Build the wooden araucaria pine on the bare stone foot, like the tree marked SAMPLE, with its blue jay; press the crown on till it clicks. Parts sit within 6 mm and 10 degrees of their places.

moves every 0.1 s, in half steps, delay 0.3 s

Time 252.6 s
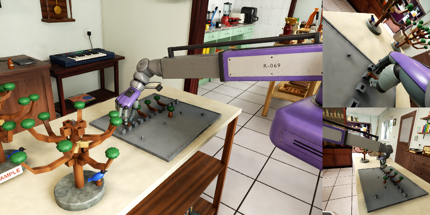C525 R471620472491599507442500418020t515530622i524565623m506565623r491531578l482532570e508563480

R504500499
Rt500502500i500499500m500499500
Rt500505500i500496500m500496500
hold
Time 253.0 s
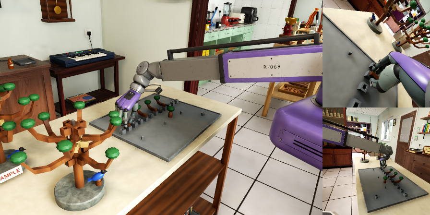C525 R471622472491599507442500418020t515530622i524565623m506565623r491531578l482532570e508565480

Rt500505500i500496499m500496500
Rt500504500i500496499m500495500
Rt500504500
Rt500501500i500503501m501500500
Rt501507497i499500500m500497498r500500498l501500500
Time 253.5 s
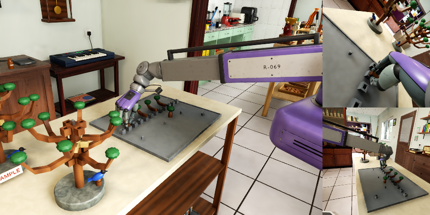C525 R471622472491599507442500418011t515535622i524561622m506561623r491531578l482532570e508565480

Rt501514494i499496499m500494497r500499496l501499496
Rt502518492i499493498m499491496l502499496
Rt502516493m499491496r500499496
R502498499i499493498m499490495r500499496l502500496
